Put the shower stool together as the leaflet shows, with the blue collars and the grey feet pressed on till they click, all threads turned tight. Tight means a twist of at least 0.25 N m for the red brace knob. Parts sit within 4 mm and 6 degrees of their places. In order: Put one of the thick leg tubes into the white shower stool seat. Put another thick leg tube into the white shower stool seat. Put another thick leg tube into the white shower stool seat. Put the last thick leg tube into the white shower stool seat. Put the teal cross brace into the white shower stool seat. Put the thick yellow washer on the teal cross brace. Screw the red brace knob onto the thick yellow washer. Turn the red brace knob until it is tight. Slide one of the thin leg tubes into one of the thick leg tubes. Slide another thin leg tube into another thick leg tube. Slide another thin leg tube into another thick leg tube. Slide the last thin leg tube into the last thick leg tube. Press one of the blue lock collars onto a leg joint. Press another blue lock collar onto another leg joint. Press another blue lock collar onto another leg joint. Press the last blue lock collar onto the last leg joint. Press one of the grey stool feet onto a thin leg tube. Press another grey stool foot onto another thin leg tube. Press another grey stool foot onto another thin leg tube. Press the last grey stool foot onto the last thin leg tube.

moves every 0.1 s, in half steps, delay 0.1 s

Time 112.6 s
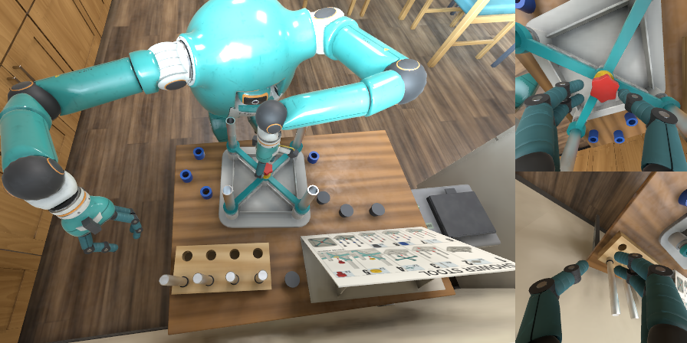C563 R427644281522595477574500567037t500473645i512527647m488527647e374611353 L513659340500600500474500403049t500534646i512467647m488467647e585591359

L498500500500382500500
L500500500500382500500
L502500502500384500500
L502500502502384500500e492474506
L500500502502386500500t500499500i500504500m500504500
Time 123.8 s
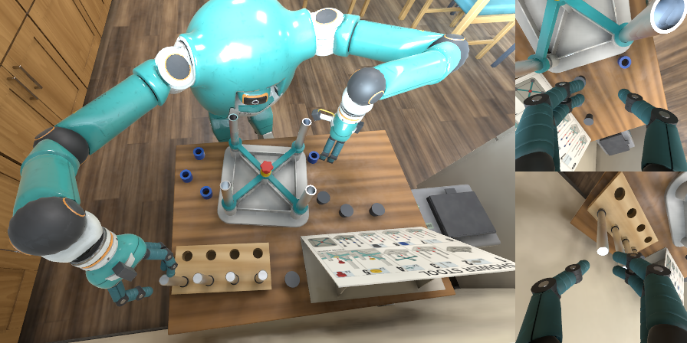C563 R457629259529593477560501580033t500475646i512524647m488524647e399612323 L563642348499600500535501594049t500534645i512468646m488468646e624594390

L623508520502480498500
L615508518500480500500
L605506517500482500500
L587504515500486498500
L567504511502490498500
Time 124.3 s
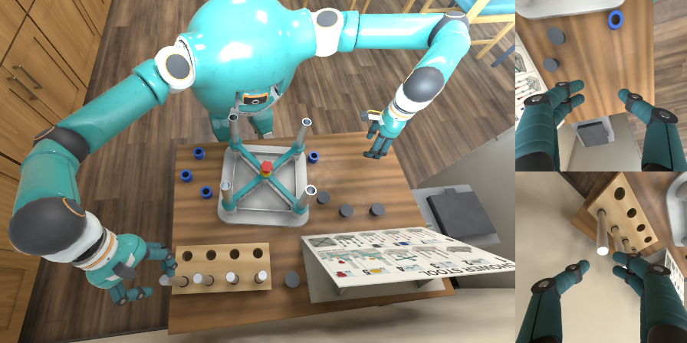C563 R457629259529593477560501580033t500475646i512524647m488524647e399612323 L595644353499600500517500598049t500534645i512468646m488468646e635595416

L546504506502494498500
L530502504500496498500
L516500503
L506500502
L502500500
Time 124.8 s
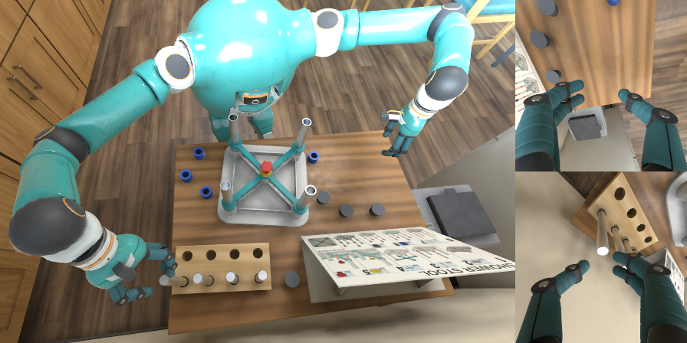C563 R457629259529593477560501580033t500475646i512524647m488524647e399612323 L607645355500600500512500599049t500534645i512468646m488468646e636595423

hold
L500500500
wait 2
R500522502502498500500
R502542502
R502552502
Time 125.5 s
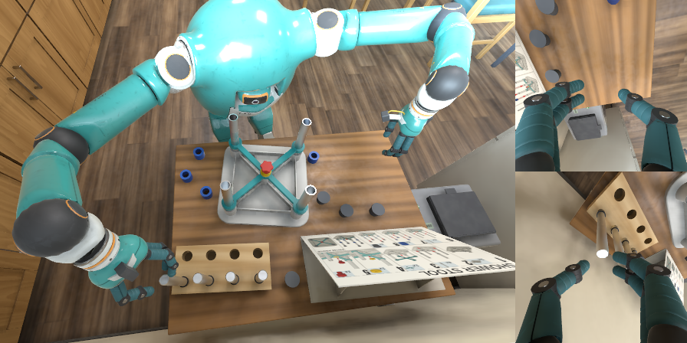C563 R458633259529593478559500581033t500475646i512524647m488524647e399613323 L607645355500600500512500599049t500534645i512468646m488468646e636595424

R500552500t500504500i500496500m500496500
R500542500t500512500i500488500m500488500
R500530500t500512500i500488500m500488500
R500516500t500504500i500498500m500498500
Rt500506497i500496498m500495498
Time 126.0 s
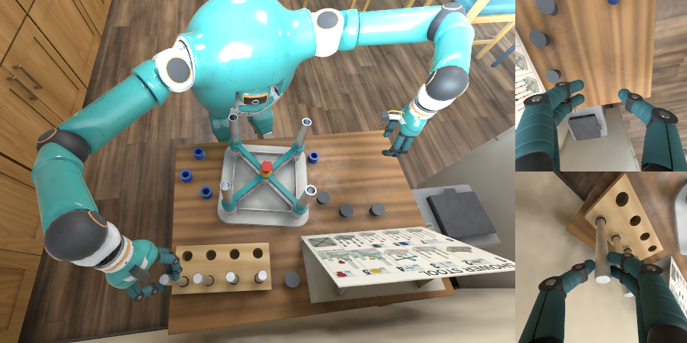C563 R458643259529593478559500581015t500483646i512516647m488516647e396617326 L607645355500600500512500599049t500534645i512468646m488468646e636595424

Rt500513494i500490496m500490496
Rt500520490i500483493m500484493
hold
Rt500519491i500484494m500485494
hold
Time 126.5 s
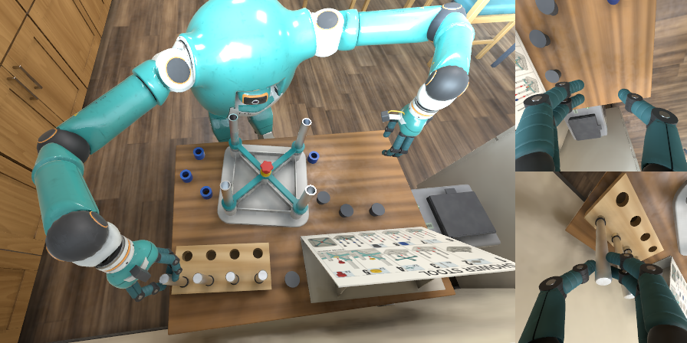C563 R458644259529593479559500581012t500485644i512515646m488514646e396617326 L607645355500600500512500599049t500534645i512468646m488468646e636595424

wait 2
R500486500
R500472500
R500458500
R498450504
R499440520
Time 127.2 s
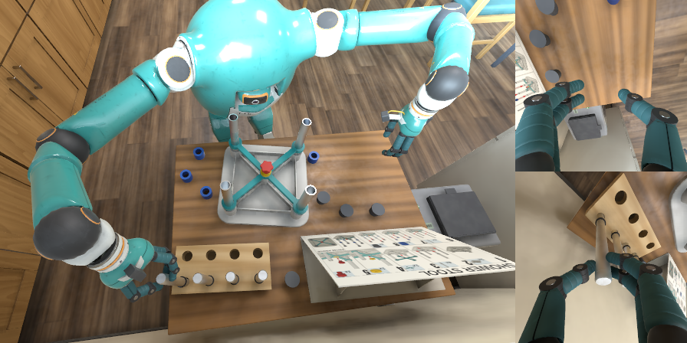C563 R458637259529593478559500581012t500485644i512515646m488514646e397616325 L607645355500600500512500599049t500534645i512468646m488468646e636595423

R498434540
R496432568502498500500
R497432590e464448538
R497434600502500502500e459434550 Le498494500
R501434604e465438550
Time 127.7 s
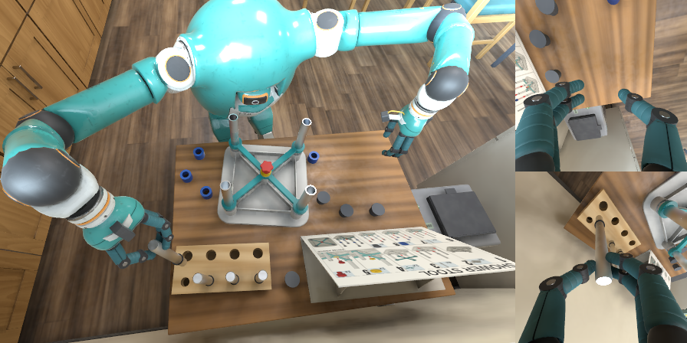C563 R457619276529593479559500581012t500486644i512514646m488514646e393606329 L607645355500600500512500599049t500534645i512468646m488468646e636595423

R506436606e474444545
R512440606504500500500e486456533
R520442605e499474512
R526444605e513486489
R532452604504500500500e528496466
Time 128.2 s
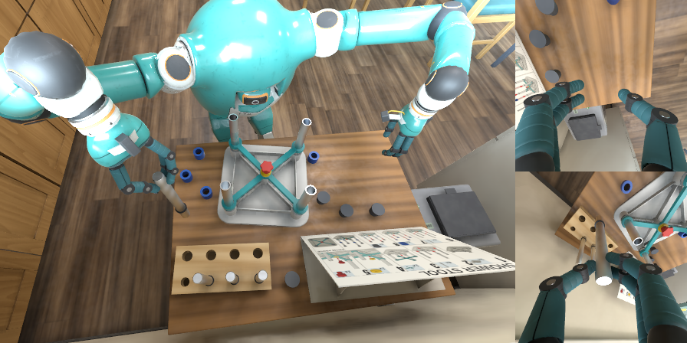C563 R459603304528594479559500580012t500486644i512514646m488514646e387593339 L607645355500600500512500599049t500534645i512468646m488468646e636594424

R538456604e547496447
R544458604e557480447
R545462602504498502500e558460459
R547464604e562444469
R549464604e571436472
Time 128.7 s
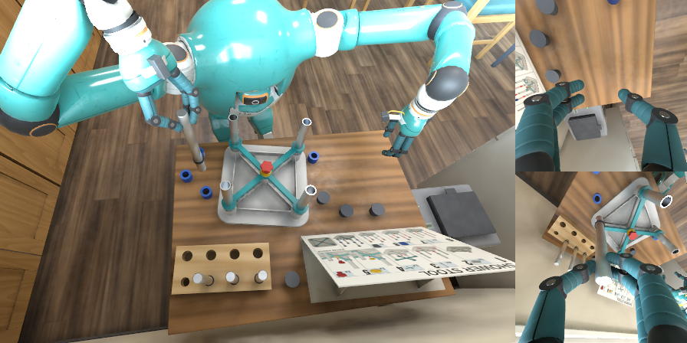C563 R470591331527594480559500581012t500486644i512514646m488514646e398588329 L607645355500600500512500599049t500534645i512468646m488468646e636594424

R554466605e565422489
R554470605504500500500e558416505
R547476596e563424509
R542482582
R536488566
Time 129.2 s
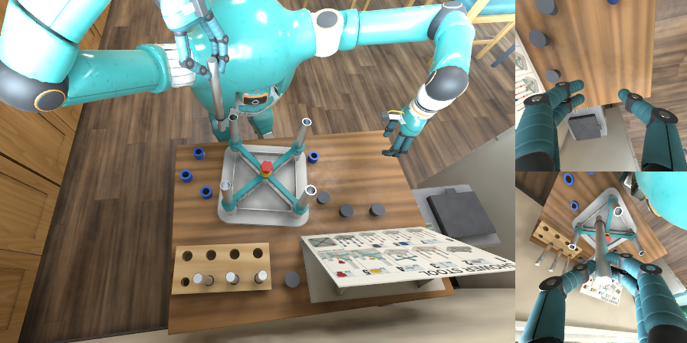C563 R482583358527594480560500580012t500486644i512514646m488514646e416568327 L607645355500600500512500599049t500534645i512468646m488468646e636594424

R527494553e552468501
R518504535 L500500500
R511510521
R507508512502500500500
hold
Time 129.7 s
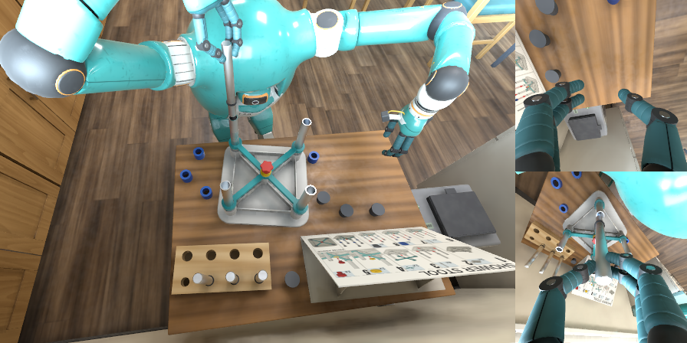C563 R488584369527594480559500580012t500486644i512514646m488514646e428560327 L607645355500600500512500599049t500534645i512468646m488468646e636595424

hold
R500500500
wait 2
R500508500
R498518500502500500500
R498524500
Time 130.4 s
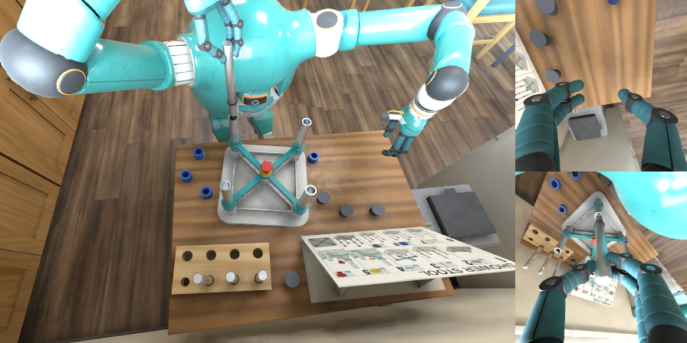C563 R488585369527594481559499580012t500486644i512514646m488514646e428560327 L607645355500600500512500599049t500534645i512468646m488468646e636595424

R500524500
R500526500
R500532500
R500540500
R500544500
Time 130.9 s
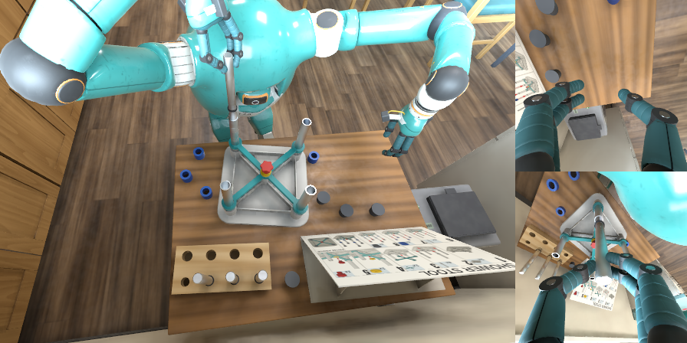C563 R488592369527594482559498580012t500486644i512514646m488514646e426563325 L607645355500600500512500599049t500534645i512468646m488468646e636595424

R500540500
R500530500
R500514500
hold
hold
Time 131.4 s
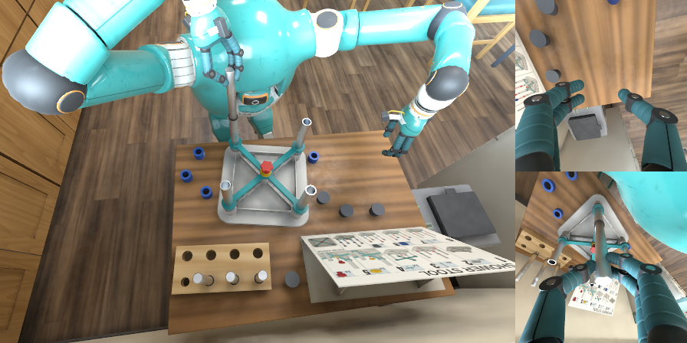C563 R488601369528594482559498581012t500486644i512514646m488514646e425566324 L607645355500600500512500599049t500534645i512468646m488468646e636595424

Rt500514494i500488495m500489495
Rt500505499i500496499m500496499
R500500500t500499500i500501500m500501500
Rt500498500i500502500m500502500
Rt500497500i500503500m500503500
R500498500t500501500i500499500m500499500e496496504
R500488500t500496500i500504500m500504500e496492506
R500474500t500493500i500507500m500507500
R500458500t500491500
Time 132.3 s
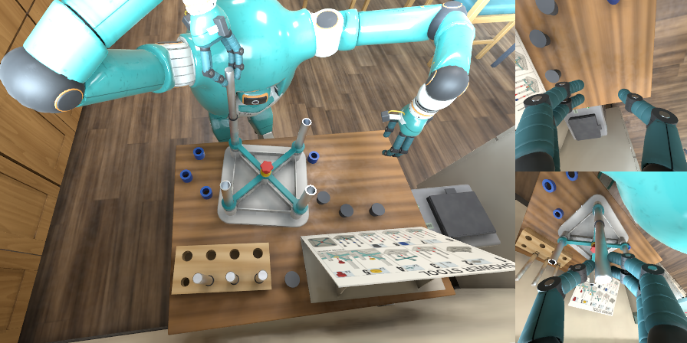C563 R488599369527594482559498581018t500483645i512517646m488517646e425565324 L607645355500600500512500599049t500534645i512468646m488468646e636594424

R500446498t500494500
R499436490500498500500
R501432478
R501448450498496500500
R504474420e479530487
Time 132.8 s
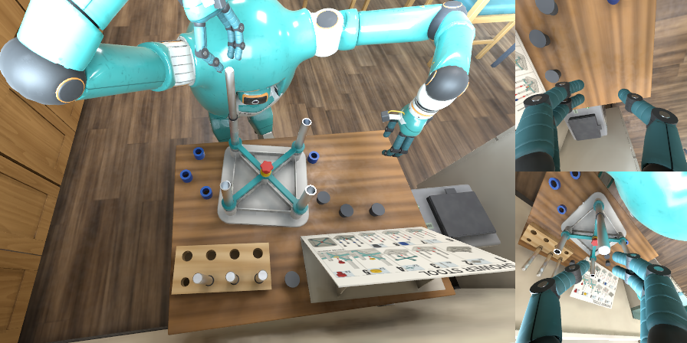C563 R488587368527595483559498581033t500474645i512524646m488524646e427562326 L607645355500600500512500599049t500534645i512468646m488468646e636594424

R505502396498496498500e455548486
R504524384498494498500e444552493
R504536382496494498500e438548501
R506540382496496498500e448540505
R506544382496496498500e462542500
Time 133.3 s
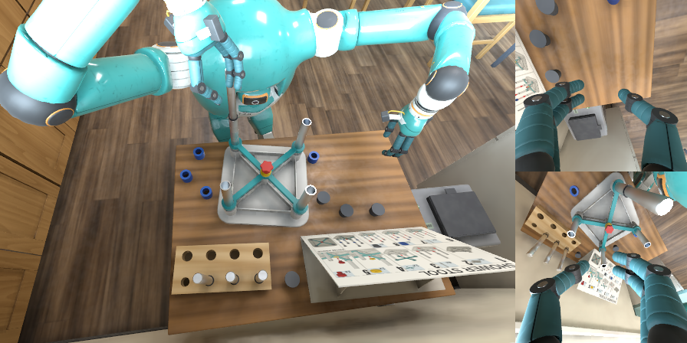C563 R489586340529594483555498584033t500474645i512524646m488524646e416573323 L607645355500600500512500599049t500534645i512468646m488468646e636594424

R504546380496494500500e476542493
R504544380496494500500e485538491
R506542382496496498500e491534490
R506544382496496498500e499532488
R506544382496496498500e507528486
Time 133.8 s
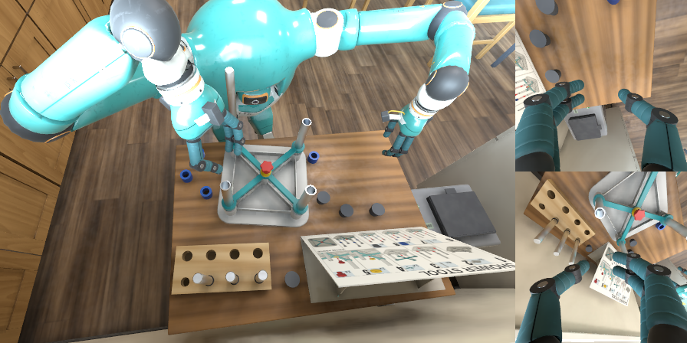C563 R490597308530594483550499586033t500474645i512524646m488524646e410584322 L607645355500600500512500599049t500534645i512468646m488468646e636594424

R506546382496496498500e513526483
R506548384496496498500e519526481
R504554386496496498500e523530479
R504560394496496498500e529528476
R505566414498496500500
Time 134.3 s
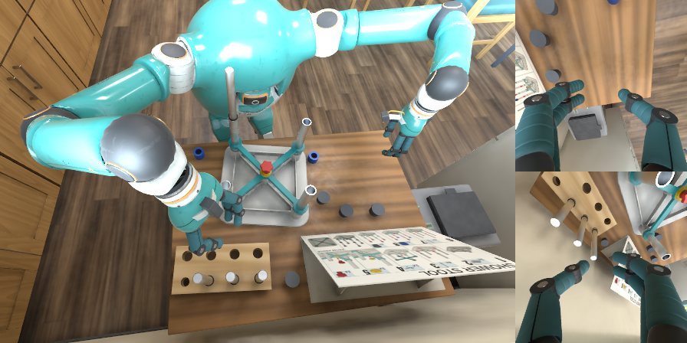C563 R492610277531594484546500589033t500474645i512524646m488524646e414591317 L607645355500600500512500599049t500534645i512468646m488468646e636594424

R505566436498496500500
R504560462496498498500
R503548480
R502534492
R500522496500498500500
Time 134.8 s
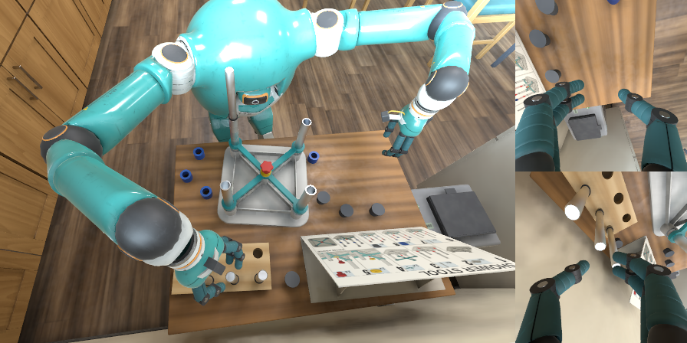C563 R493626262532593483544501590033t500474645i512524646m488524646e417598314 L607645355500600500512500599049t500534645i512468646m488468646e636594424

R500512498
hold
hold
hold
R500502500
hold
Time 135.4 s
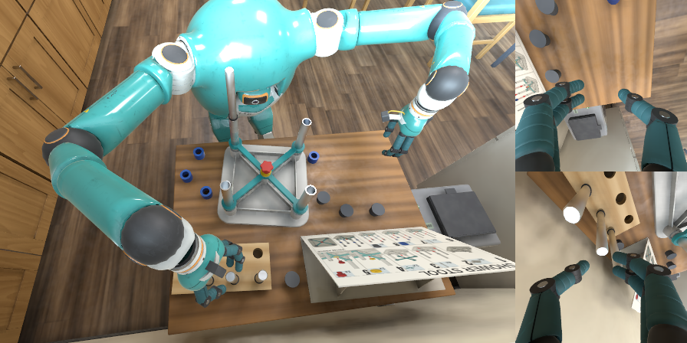C563 R493629261532593484543501590033t500474645i512524646m488524646e417600314 L607645355500600500512500599049t500534645i512468646m488468646e636594424

hold
hold
R502520502
R502542502
R500552500
R498550500t500503500i500496500m500496500
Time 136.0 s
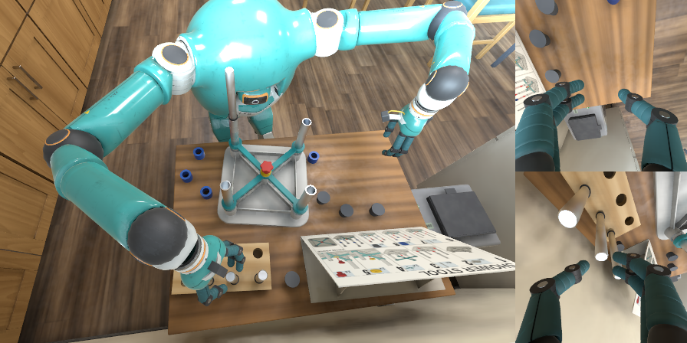C563 R493632261532593484543501590033t500474645i512524646m488524646e416602314 L607645355500600500512500599049t500534645i512468646m488468646e636594424

R500542500t500511500i500489500m500489500
R500530500i500489500m500489500
R500516500t500511500i500489500m500489500
Rt500502499i500497499m500497499
Rt500509496i500494497m500493497
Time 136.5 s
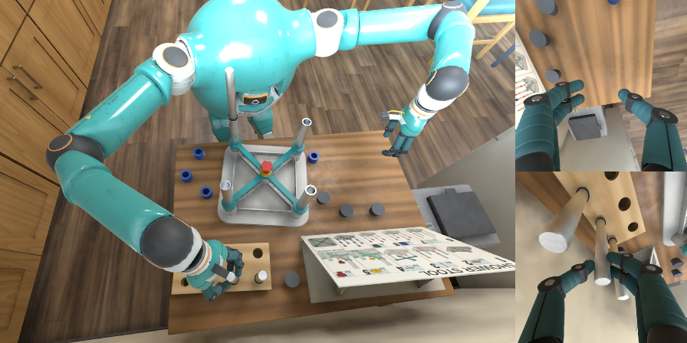C563 R493643261532593484543501590015t500483645i512515647m488515647e414605314 L607645355500600500512500599049t500534645i512468646m488468646e636594424

Rt500517492i500488494m500487494
Rt500520491i500486494m500485494
Ri500485494m500485494
Rt500519491
Rm500484493
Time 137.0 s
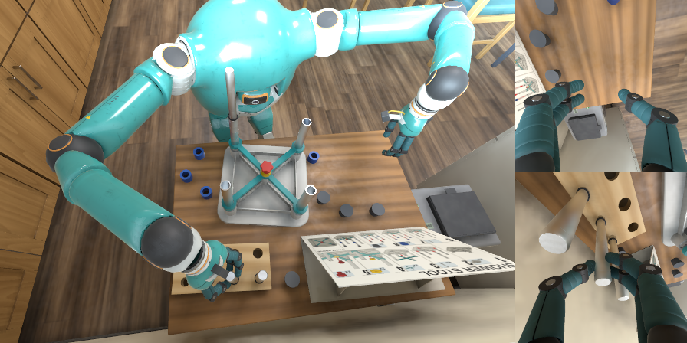C563 R493643261532593484543501590012t500485644i512514646m488514646e414605314 L607645355500600500512500599049t500534645i512468646m488468646e636594424

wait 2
R500486500
R500472498
R502458498498502500500
R502448502
R504430508500500500500
